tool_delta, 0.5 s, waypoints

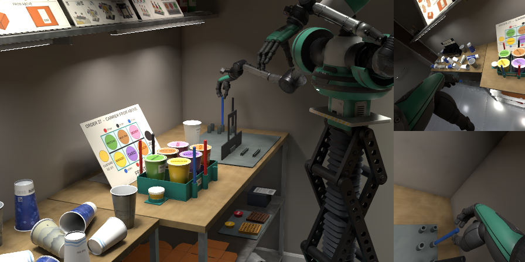R 137 540 2730, -8 99 10, -57 -12 81, 22, tips 15 28 124, 24 65 125, 6 65 125, -10 40 66, -21 39 59. L 256 224 1649, 0 100 0, 94 0 35, 96, tips 15 12 123, 21 -106 124, 4 -106 125, -13 -107 122, -28 -104 102. Base. Camera 754, 0 26 97, 100 1 0

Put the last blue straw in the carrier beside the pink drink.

R500498520500500500490t500504500i500495500m500496500r500500500l500500499 L500500500500500500500 B500500500
